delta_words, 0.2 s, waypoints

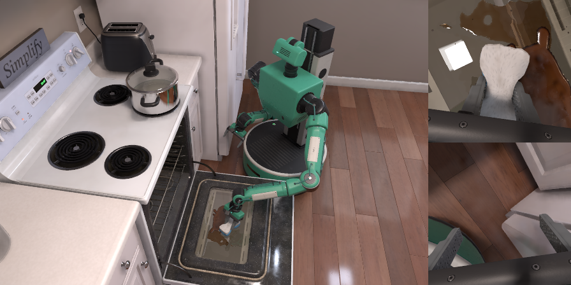R 81 1555 1683, -40 92 4, -77 -35 53, 110. L 44 1610 1046, -25 94 -24, -70 0 71, 37. Camera 1898, -2 68 73, 100 3 0

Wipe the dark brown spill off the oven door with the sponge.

R right 0 L left 10 down 2 away 13 tipaway 0 close 2
